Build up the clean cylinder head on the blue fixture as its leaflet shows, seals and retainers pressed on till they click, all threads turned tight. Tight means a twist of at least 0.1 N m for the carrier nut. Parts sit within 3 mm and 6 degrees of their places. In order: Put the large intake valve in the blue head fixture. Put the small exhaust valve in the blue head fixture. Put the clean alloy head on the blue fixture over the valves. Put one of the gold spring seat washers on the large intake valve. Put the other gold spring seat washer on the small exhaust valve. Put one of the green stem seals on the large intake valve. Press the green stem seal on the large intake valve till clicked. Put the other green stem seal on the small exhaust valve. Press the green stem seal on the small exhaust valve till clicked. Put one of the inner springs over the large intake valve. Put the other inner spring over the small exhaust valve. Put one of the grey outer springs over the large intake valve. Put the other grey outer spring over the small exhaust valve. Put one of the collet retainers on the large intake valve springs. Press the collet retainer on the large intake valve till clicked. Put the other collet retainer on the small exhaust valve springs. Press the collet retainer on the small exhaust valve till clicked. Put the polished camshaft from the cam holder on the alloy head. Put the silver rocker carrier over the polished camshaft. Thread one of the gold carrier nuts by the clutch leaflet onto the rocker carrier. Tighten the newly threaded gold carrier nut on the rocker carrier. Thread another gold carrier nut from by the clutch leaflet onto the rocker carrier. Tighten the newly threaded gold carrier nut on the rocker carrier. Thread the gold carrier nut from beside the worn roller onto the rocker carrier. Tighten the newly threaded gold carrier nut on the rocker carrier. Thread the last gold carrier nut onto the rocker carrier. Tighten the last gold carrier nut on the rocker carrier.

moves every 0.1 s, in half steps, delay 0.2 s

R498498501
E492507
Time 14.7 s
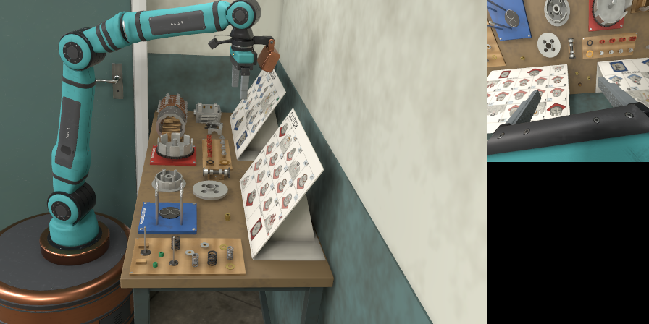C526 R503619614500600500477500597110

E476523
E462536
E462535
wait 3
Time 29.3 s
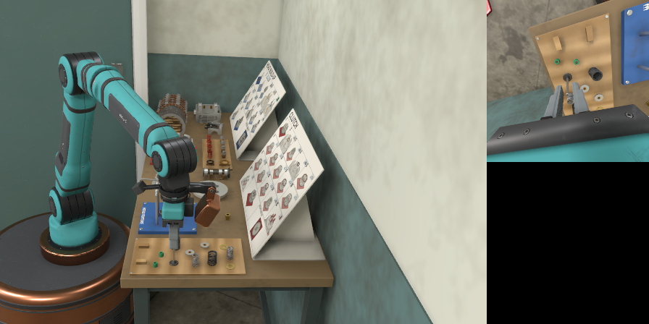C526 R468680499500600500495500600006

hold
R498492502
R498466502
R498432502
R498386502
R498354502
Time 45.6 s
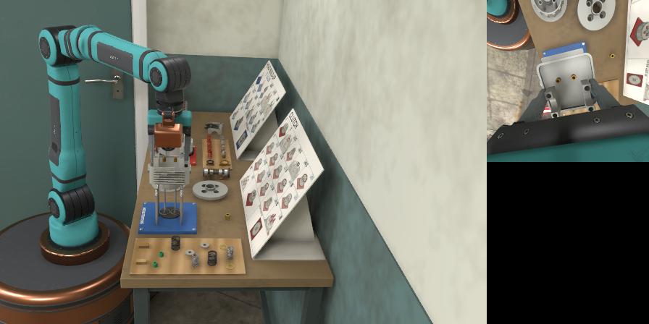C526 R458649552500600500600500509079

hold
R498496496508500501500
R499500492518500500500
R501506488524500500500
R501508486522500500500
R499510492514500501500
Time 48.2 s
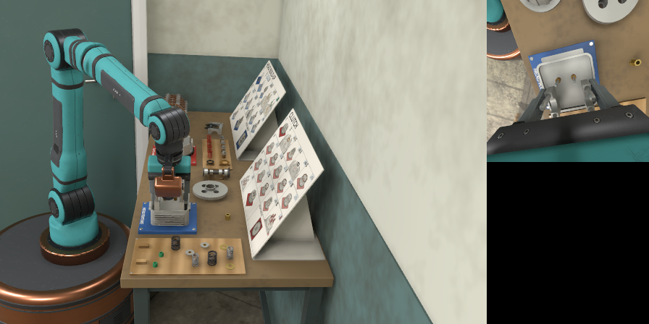C526 R459679550499599514600500509079

hold
hold
R498490500
hold
hold
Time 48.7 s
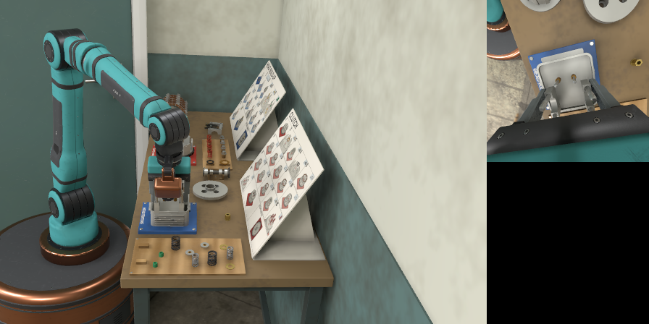C526 R459679550499599514600500509079

hold
R498498502500500500510
R498498502500500500509
R498498502
R498480498
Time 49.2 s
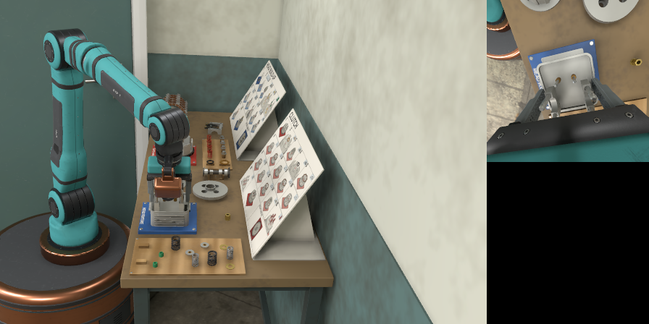C526 R459679550499599514600500509088

R499450494
R501406486
R504368478
R524354460
R550360440496500500500
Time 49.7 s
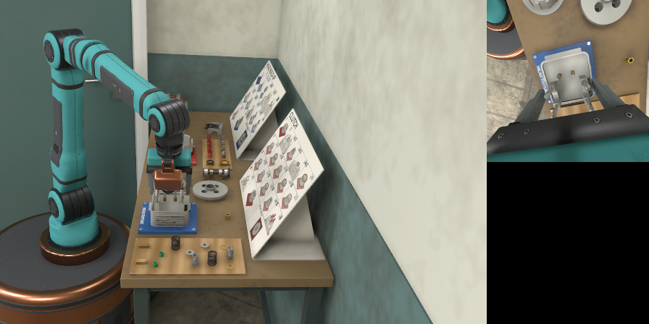C526 R459668548499599514600500509088

R584396419492500499500
R611434404488500499500
R628470395486500499500
R636494390484500499500
R628520397486500499500
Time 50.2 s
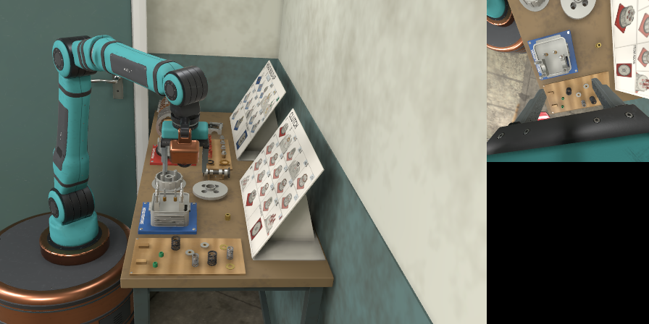C526 R476647532499600509600500509088

R610546409486500499500
R582576435490500499500
R554596459
R528610478
R511616489
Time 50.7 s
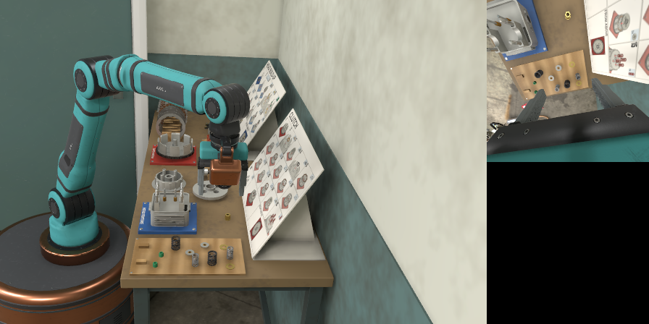C526 R497657515499600501600501509088

R502620496
R498620500
R498606502
R498584502
R498552502
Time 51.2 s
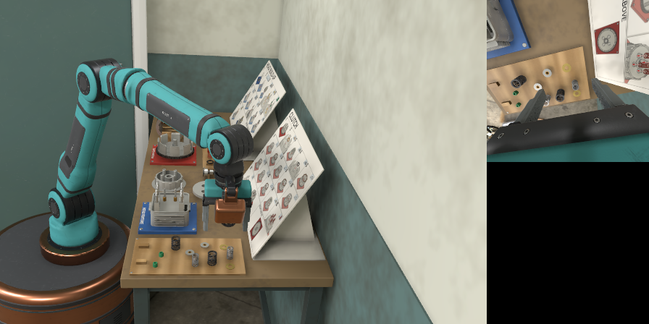C526 R499682514499600500600501509088

R498526502
hold
hold
hold
hold
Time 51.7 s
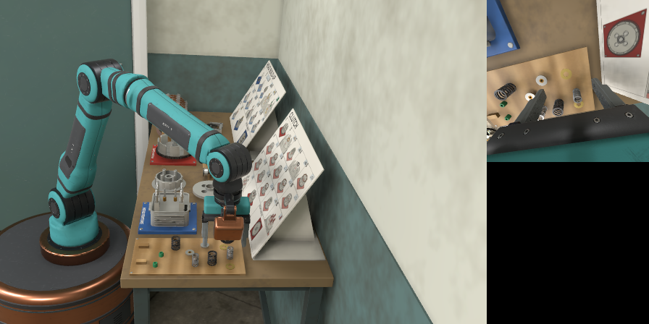C526 R499689514500600500600500509088

hold
R498496502500500500460
R498496502500500500460
R498496502500500500460
R498496502500500500460
R498496502500500500466
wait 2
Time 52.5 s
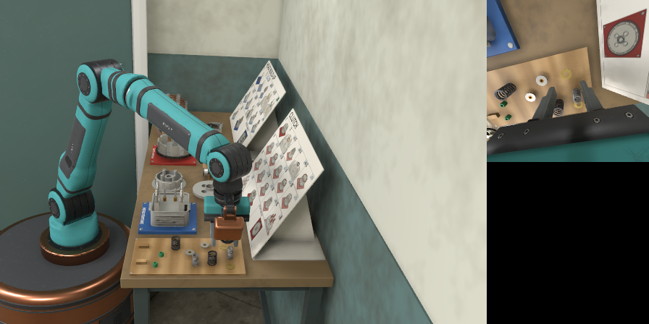C526 R499689514499600500600501509024

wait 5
R498510500
R498522500
R498528500
R498522500
R498514500
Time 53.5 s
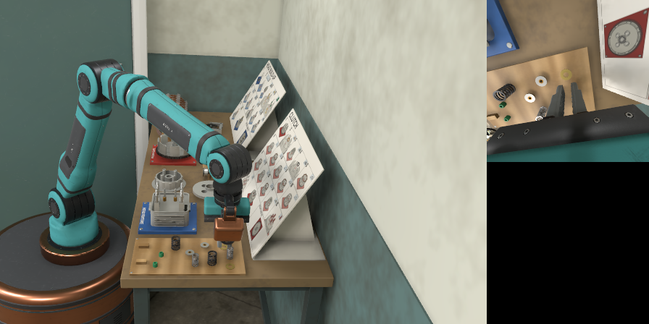C526 R499691514499600500600501509014

R498510500
R498506502
R498502502
hold
hold
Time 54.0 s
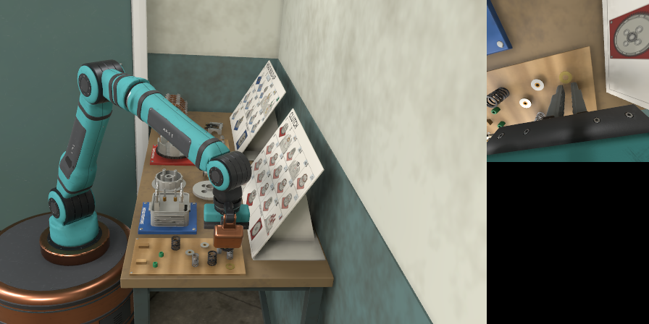C526 R499694513499600500600501509014

hold
R497498508
R497500516
R496500528
R497500538
R496500544
R496500544
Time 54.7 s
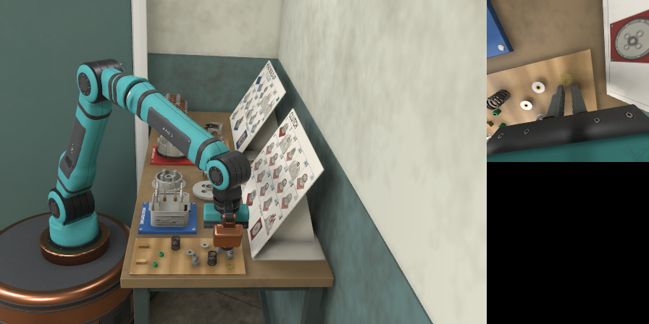C526 R498694516500600500600500509014

R495500540
R495500534500500500500
R496500528
R496500526
hold
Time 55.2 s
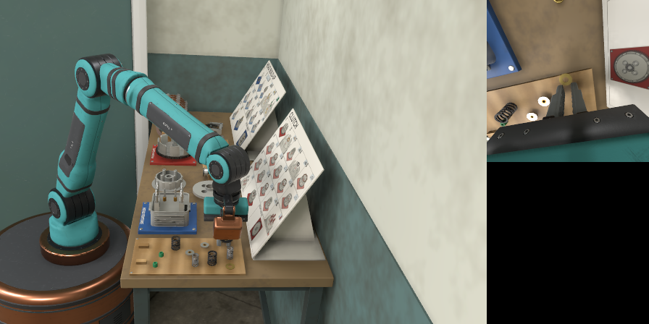C526 R498694523500600500600500509014

hold
hold
hold
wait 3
R497490506500500500515
R497482508
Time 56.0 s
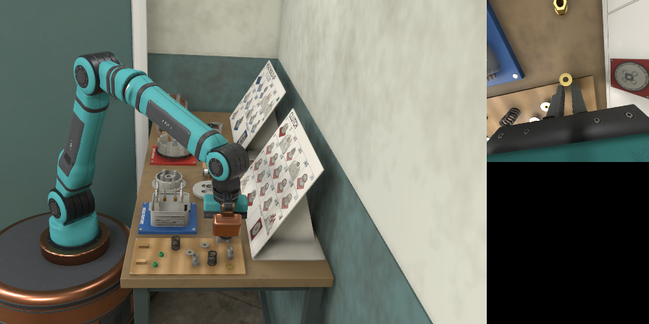C526 R498694526500600500600500508014

R496480520
R495484532
R495494538
R495502534
R496508522
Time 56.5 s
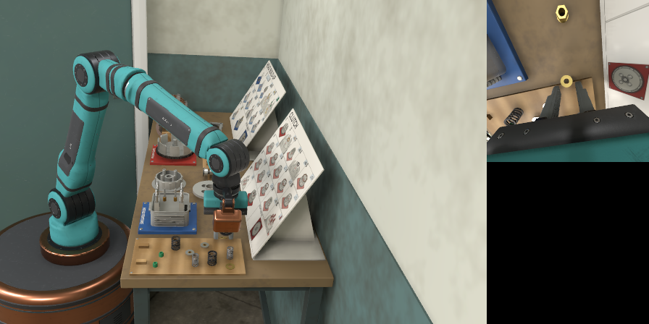C526 R498692529500600500600500509029

R497512512
R498514504
R498512502
hold
R498502502
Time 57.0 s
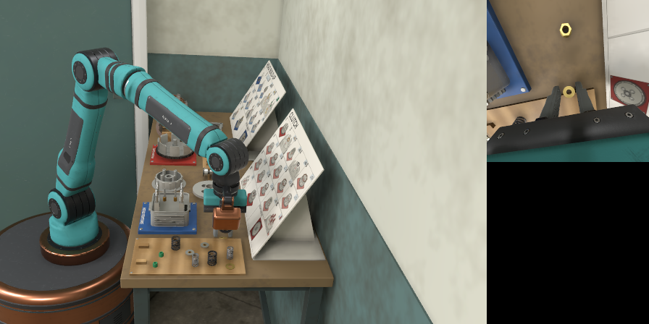C526 R497695532500600500600500508029

hold
hold
hold
R498496502500500500490
hold
hold
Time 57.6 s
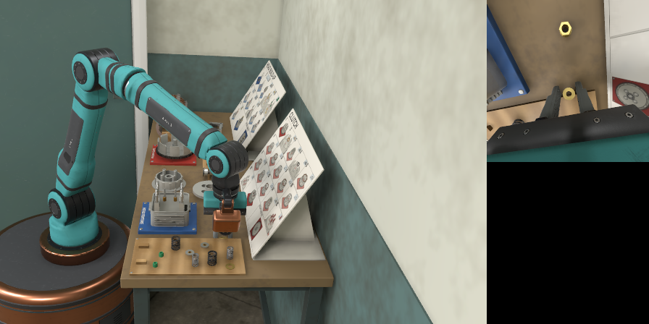C526 R497696532500600500600500508021

hold
R498492500
R498468500
R498436500
R498394502500500500497
R494364503
R477350512502506500500
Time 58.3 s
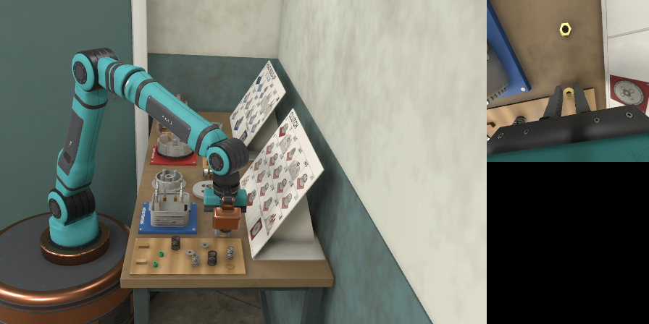C526 R497690532500600500600500508021

R454356522506514499500
R427388536514540497500
R405422548524564495500
R383458561530584494500
R370478568531590491500
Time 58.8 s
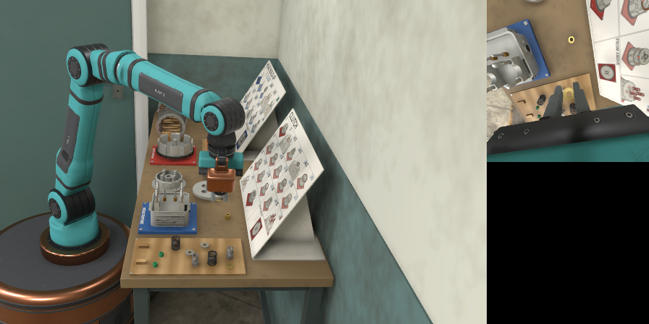C526 R490664536501600504600499496021

R362490572532592485500
R364496570527590482500
R384508564524580481500
R411522554519566485500
R449534539510542491500
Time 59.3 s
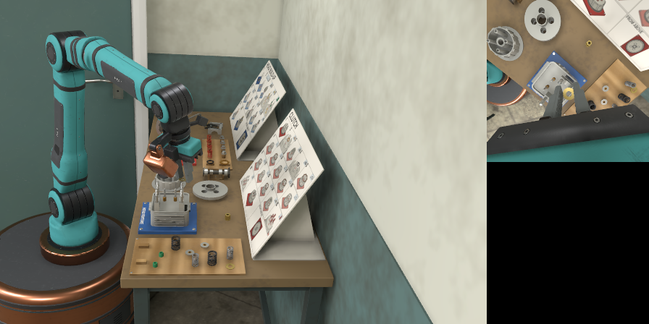C526 R464660549518596520578498438021

R480540525
R497530513
hold
R498504503500500500500
hold
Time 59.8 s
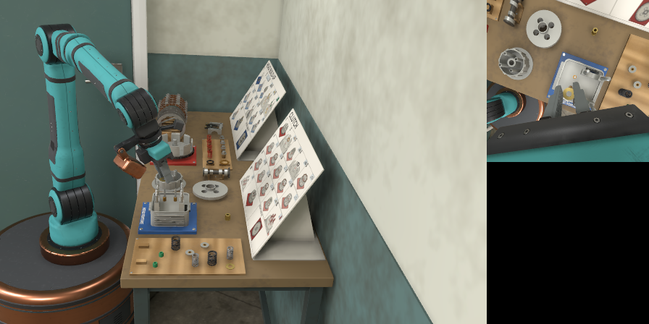C526 R456667556528594520561498421021

R497496500
hold
hold
hold
R500514503501500498500
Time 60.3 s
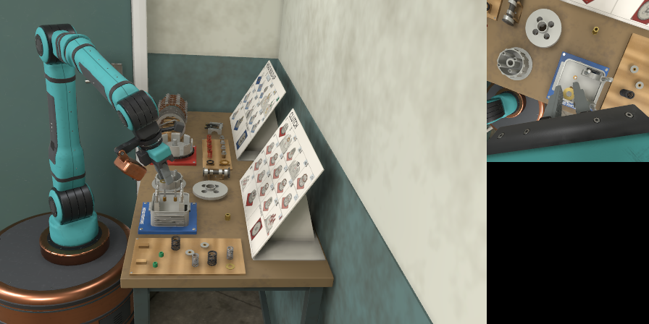C526 R456667556528594520561499421021

R502530501
R502546501500500497500
R500552500
R499548502
R499542502
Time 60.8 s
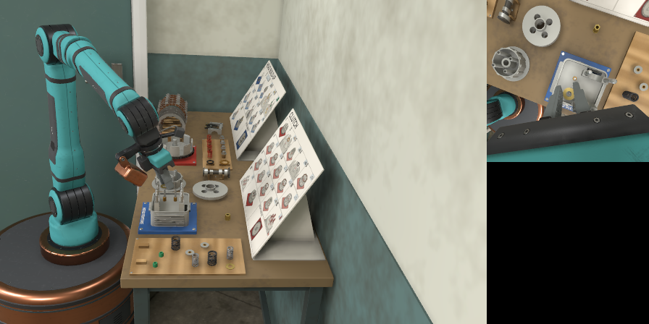C526 R457674556529593520561498421021

R499534502
R499526502
R497516500
hold
hold
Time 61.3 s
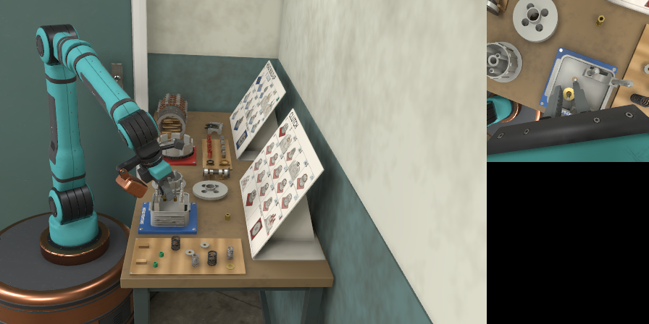C526 R457681556529593520561498421021

hold
hold
R499498502500500500508
hold
hold
hold
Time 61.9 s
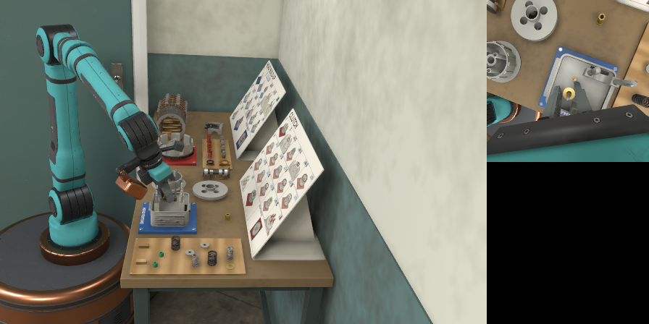C526 R457681555529593520561498421029

R498482503
R498456503
R502416497
R510380487
R527370468499488502500
R548386441494468508500
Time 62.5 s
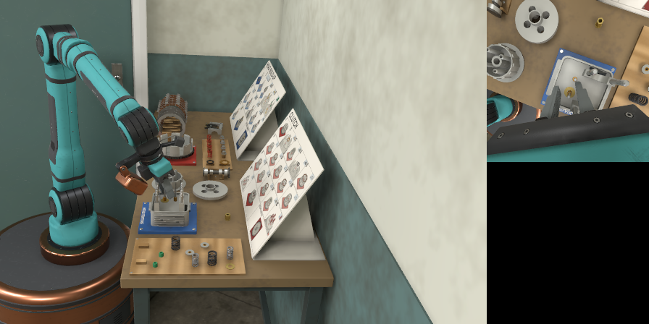C526 R457674555529593520561498421029

R571420413489448514500
R589456392483436517500
R600482382482432515500
R604496378480432514500
R604500375479434512500
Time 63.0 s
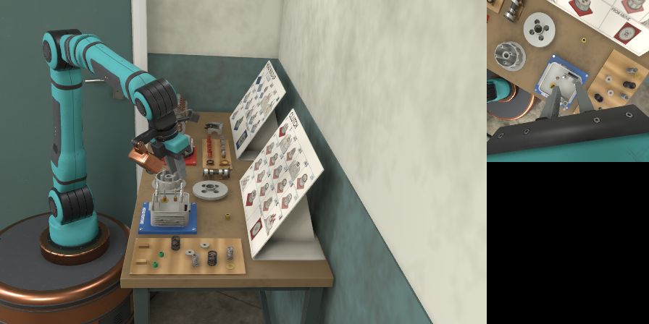C526 R469656541517597520580498440029

R606500372478434510500
R604506376475432508500
R598518381474432504500
R586538397476440503500
R567560420482456500500
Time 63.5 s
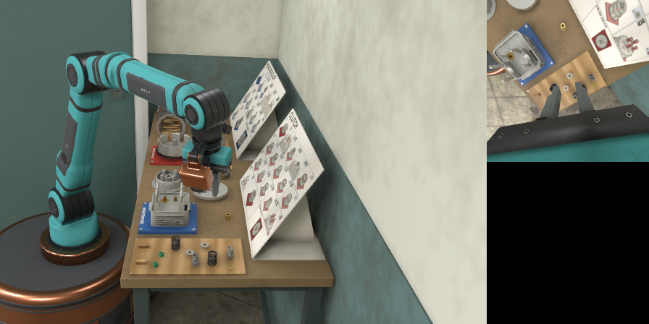C526 R491656515502600510599500484029

R546580445490474500500
R527598467
R513606483
R504610494
R500600498
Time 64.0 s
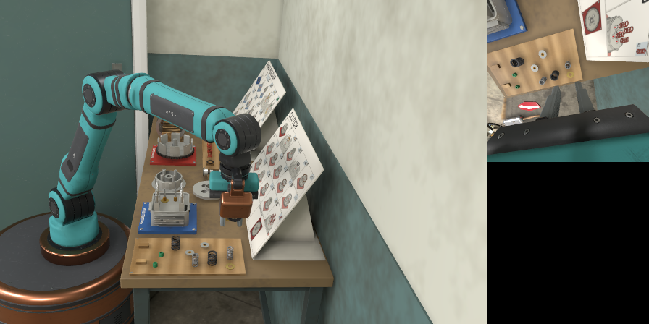C526 R503670501499600501600501508029

R498582500
R498554502
R498528502
R498508502
hold
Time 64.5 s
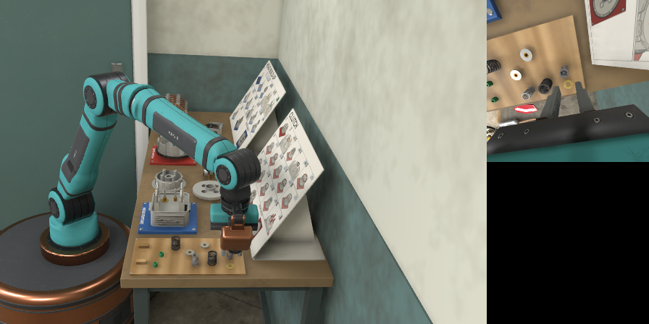C526 R503688501499600500600501509029

hold
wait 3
R498496502500500500471
hold
hold
hold
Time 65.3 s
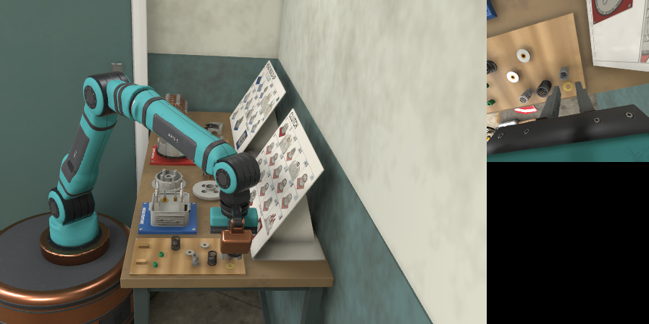C526 R503689501500600500600500508016

hold
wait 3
R494486501498512500514
R490476499498528500500
R488474499498554500500
R488480500500576500500
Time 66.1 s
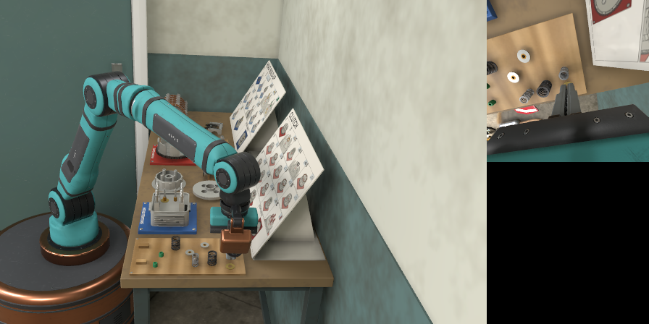C526 R503688501499600500600501503014

R490490500500590500500
R490492500500598500500
R490494501500598500500
R489494500500600500500
R488496500500598500500
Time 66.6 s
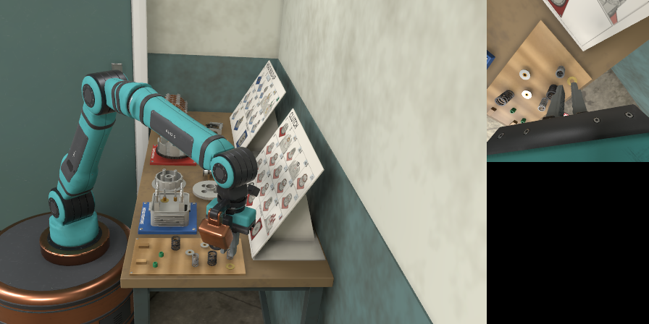C526 R501685501499600500584500446014

R487498500500600500500
R487498499500598500500
R488498500500598500500
R491500500500598500500
R491502501500592500500
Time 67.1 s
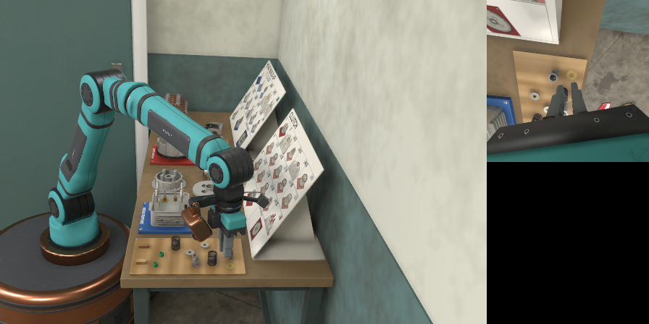C526 R499686500500600500530500405014

R492510501500568500500
R490518502500542500500
R492516501
hold
hold
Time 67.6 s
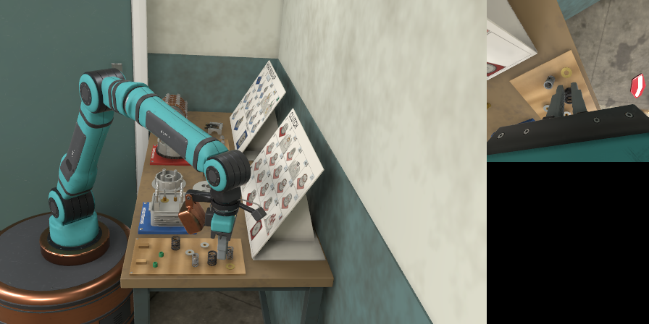C526 R498688500500600500485500401014

hold
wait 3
R500510500
R500522500
R500528500
R500524500
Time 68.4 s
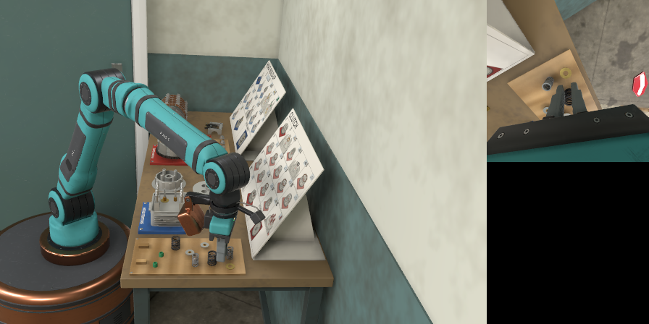C526 R498690500500600500485500401014

R498516500
R498512500
hold
hold
R498500502
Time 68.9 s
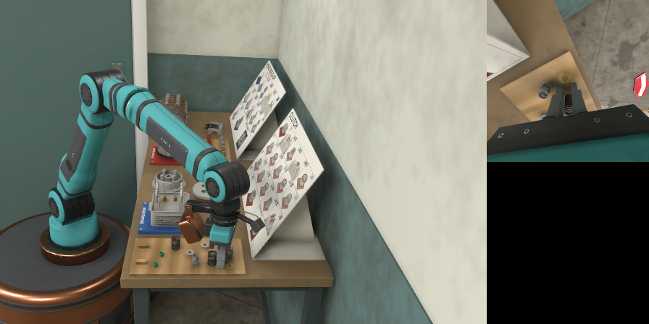C526 R498694500500600500485500401014

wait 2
R502500502
R504498499500496500500
R504498499500486500500
R504498497500474500500
R504498497500464500500
R510498495500462500500
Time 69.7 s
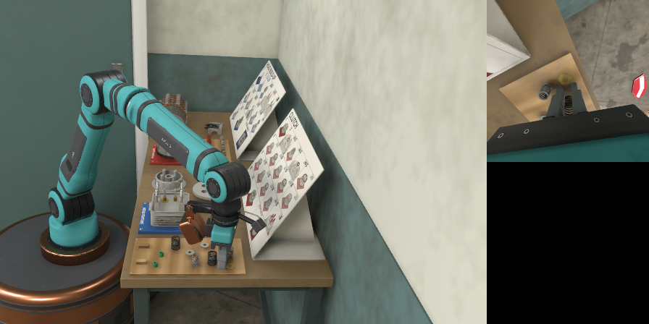C526 R498694499500600500490500400014

R518498497500472500500
R526498500500484500500
R532498504
R534498505
R530498505
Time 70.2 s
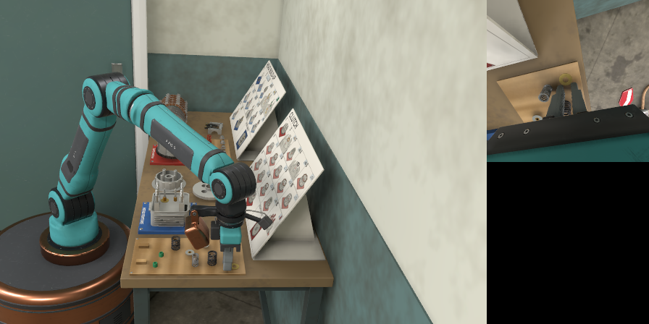C526 R503694499499600500509500400014

R526498502500500498500
R522500504
R518500504
R512498503
hold
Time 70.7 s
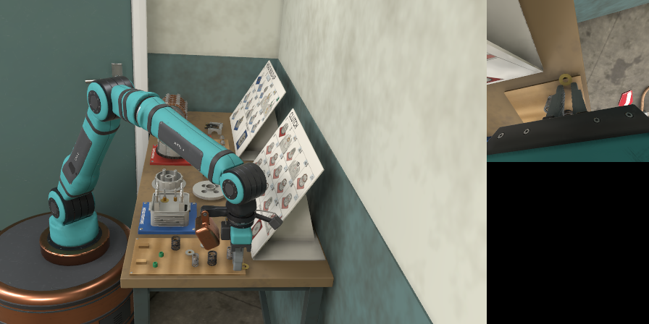C526 R508694499500600500509500400014

hold
hold
hold
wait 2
R504488502500500500515
R510480503
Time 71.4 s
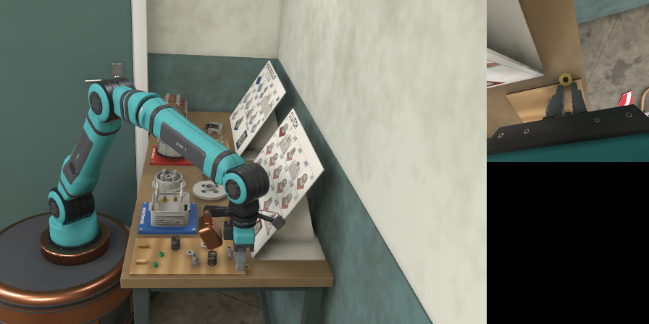C526 R509694499500600500509500400014

R524480504
R534486505
R532500505
R520512502
R508518501
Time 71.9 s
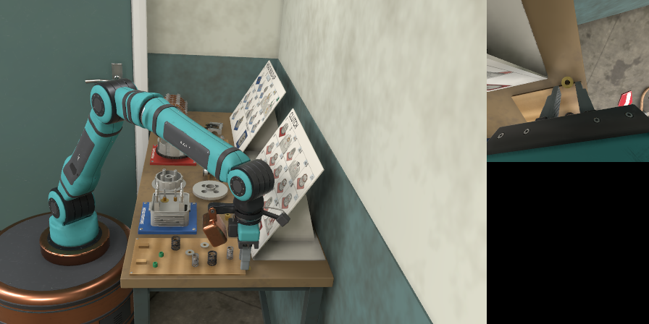C526 R513692500500600500509500400029

R500516502
hold
R498502502
hold
hold
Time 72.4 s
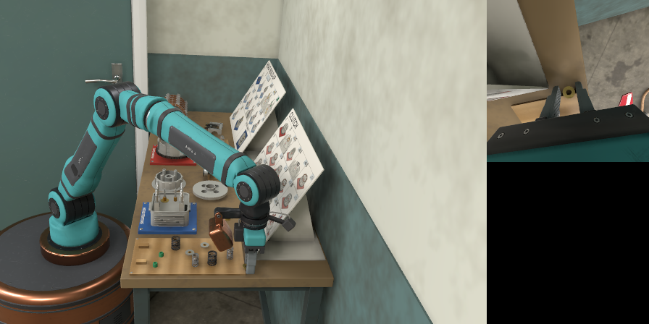C526 R515696500500600500509500400029

hold
R498498502500500500490
hold
hold
hold
R498482502
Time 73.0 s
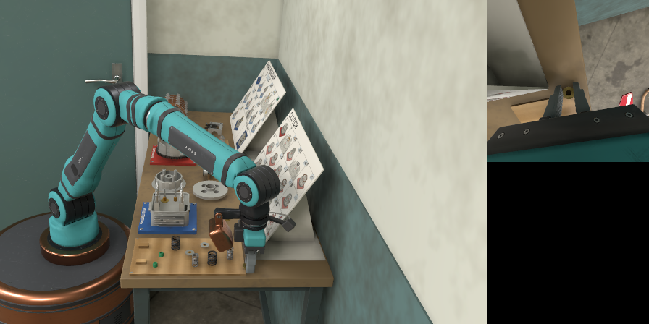C526 R515696500500600500509500400021

R498456502500500500497
R498416502
R498380502
R489358509500500498500
R476350522500502498500
R454366546501508494500
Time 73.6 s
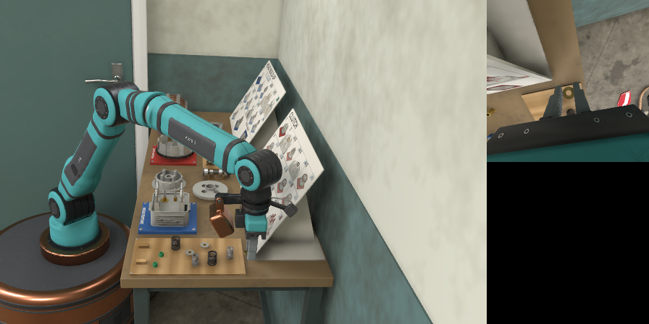C526 R515680500500600500509500400021

R430398574499520488500
R409436596499530482500
R395466609499534480500
R390484612498534480500
R388496614497534480500
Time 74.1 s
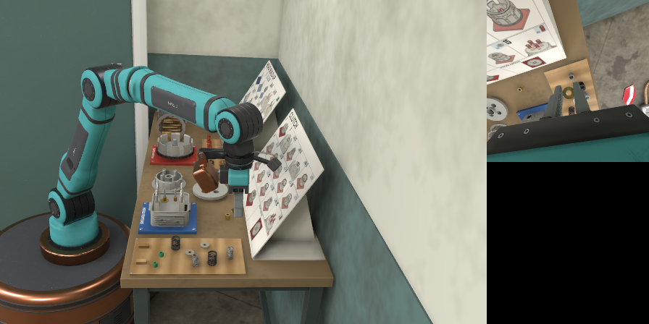C526 R502661514508600499495500400021

R387496614496532480500
R385496614495532481500
R388494614494532481500
R388496614494532483500
R395502606493532483500
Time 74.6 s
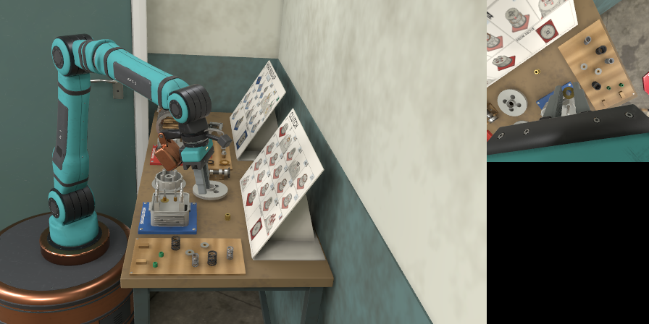C526 R479661537521597493472499404021

R409516591495528485500
R436530566496520489500
R468540536498512495500
R491536513
hold
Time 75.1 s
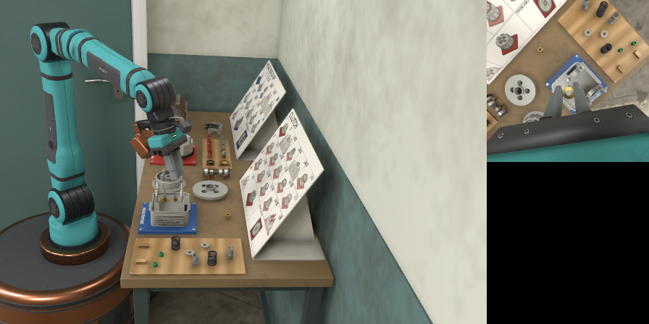C526 R463664554529594484455499411021

R500508500
hold
hold
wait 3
R500512500
R502530499
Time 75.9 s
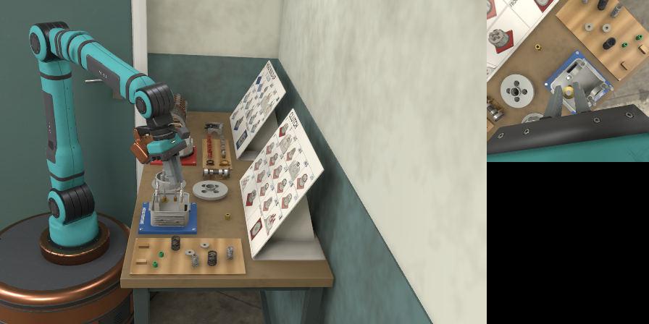C526 R464668554528595484454499411021

R502546499
R500550500
R498548501
R496540502
R498534501
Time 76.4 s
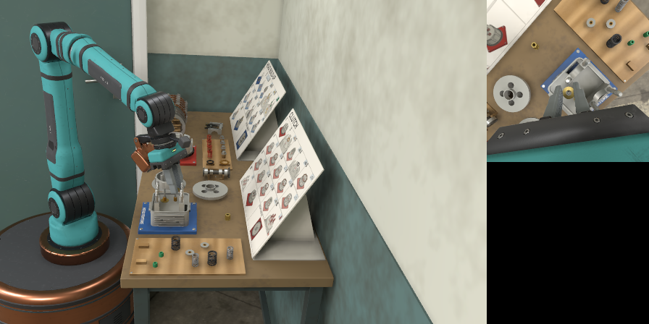C526 R464676554528595484454499411021

R496526502
R498516501
hold
hold
hold
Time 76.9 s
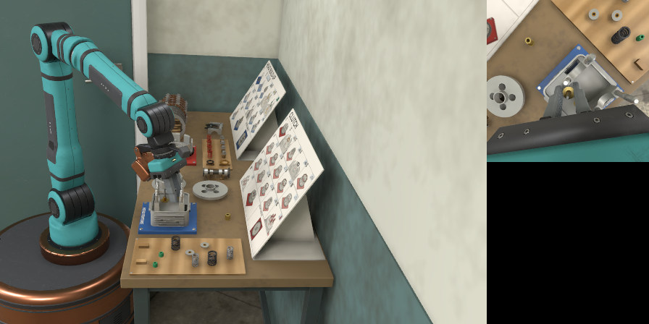C526 R464681554528595484454499411021

hold
R496498502500500500508
hold
hold
hold
R498482501
